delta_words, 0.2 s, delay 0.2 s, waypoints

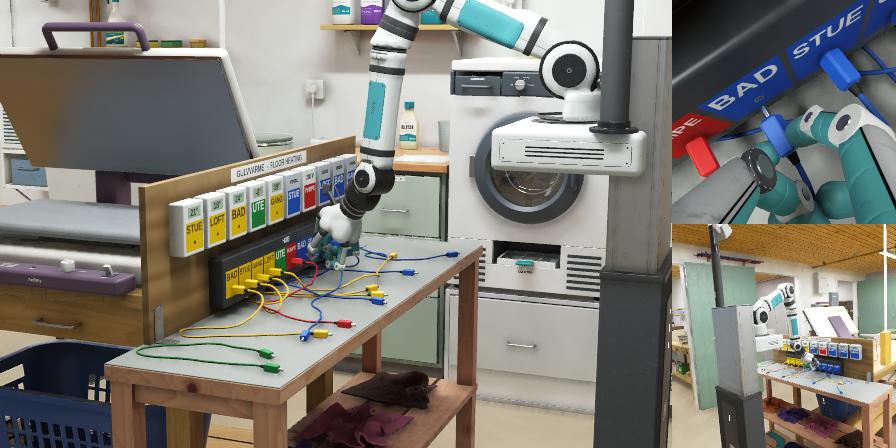R -42 505 2380, -49 76 42, 76 61 -22, 39, tips 0 28 100, 13 -2 143, 16 22 108, -16 22 108, -12 -1 142. Base. Camera 562, 0 18 98, 100 0 0

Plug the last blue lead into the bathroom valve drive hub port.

R left 16 away 6 tipaway 0 close 1i484501490m500500500r500500499l515502490 B500501500
